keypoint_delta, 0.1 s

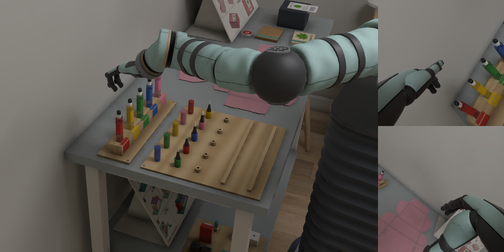R 301 341 1405, 0 100 0, -87 0 50, 81, tips 13 -10 103, 18 89 104, 3 90 105. L -115 598 1008, -15 99 5, 81 16 -56, 0, tips 54 -81 67, 20 -68 88, 4 -71 93. Base. Camera 765, 3 56 83, 100 -5 0

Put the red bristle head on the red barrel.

R500500500500500500500500500 L507491495529501488533506493t501500499i500500500m500500500 B500500500
